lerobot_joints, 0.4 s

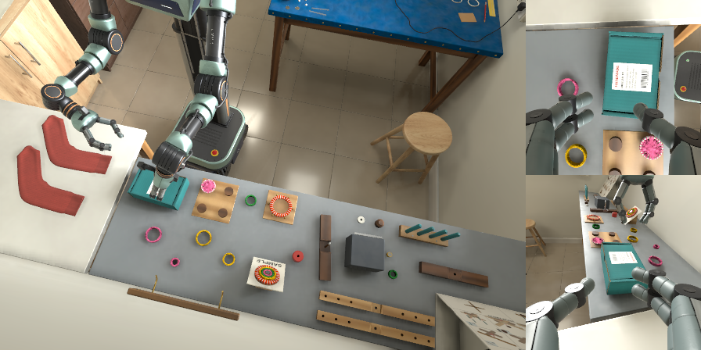R joints 16 -3 84 62 -84 0, 547 -7 156, 17 90 -40, 97 -9 21, 44, tips 0 -31 146, 12 30 146, -12 30 146. L joints 41 9 68 27 -102 7, 640 240 158, 13 -31 -94, -99 -11 -10, 48, tips 0 33 145, 12 -33 147, -12 -32 146. Torso joints 825. Base. Camera 858 657 1131, -37 -11 -92, -36 93 3
{"right_j1.pos": 16.3, "right_j2.pos": -2.9, "right_j3.pos": 84.0, "right_j4.pos": 61.7, "right_j5.pos": -84.2, "right_j6.pos": 0.3, "right_grip.pos": 35, "right_thumb_x.pos": 0.0, "right_thumb_y.pos": -31.4, "right_thumb_z.pos": 145.6, "right_index_x.pos": 11.5, "right_index_y.pos": 29.9, "right_index_z.pos": 146.2, "right_middle_x.pos": -11.5, "right_middle_y.pos": 30.0, "right_middle_z.pos": 146.5, "left_j1.pos": 40.7, "left_j2.pos": 9.4, "left_j3.pos": 68.4, "left_j4.pos": 26.7, "left_j5.pos": -101.7, "left_j6.pos": 7.1, "left_grip.pos": 38, "left_thumb_x.pos": 0.0, "left_thumb_y.pos": 32.9, "left_thumb_z.pos": 145.4, "left_index_x.pos": 11.5, "left_index_y.pos": -32.8, "left_index_z.pos": 147.0, "left_middle_x.pos": -11.5, "left_middle_y.pos": -31.8, "left_middle_z.pos": 146.5, "t1.pos": 824.7, "forward.pos": 0.0, "left.pos": 0.0, "turn_left.pos": 0.0}

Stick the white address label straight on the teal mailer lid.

{"right_j1.pos": 16.0, "right_j2.pos": -2.1, "right_j3.pos": 84.8, "right_j4.pos": 62.6, "right_j5.pos": -84.7, "right_j6.pos": 0.7, "right_grip.pos": 35, "right_thumb_x.pos": 0.0, "right_thumb_y.pos": -31.1, "right_thumb_z.pos": 145.6, "right_index_x.pos": 11.5, "right_index_y.pos": 30.2, "right_index_z.pos": 146.3, "right_middle_x.pos": -11.5, "right_middle_y.pos": 30.3, "right_middle_z.pos": 146.5, "left_j1.pos": 40.7, "left_j2.pos": 10.0, "left_j3.pos": 68.8, "left_j4.pos": 27.9, "left_j5.pos": -101.5, "left_j6.pos": 7.3, "left_grip.pos": 38, "left_thumb_x.pos": 0.0, "left_thumb_y.pos": 33.0, "left_thumb_z.pos": 145.3, "left_index_x.pos": 11.5, "left_index_y.pos": -32.8, "left_index_z.pos": 146.8, "left_middle_x.pos": -11.5, "left_middle_y.pos": -32.0, "left_middle_z.pos": 146.4, "t1.pos": 824.7, "forward.pos": 0.0, "left.pos": 0.1, "turn_left.pos": 0.0}
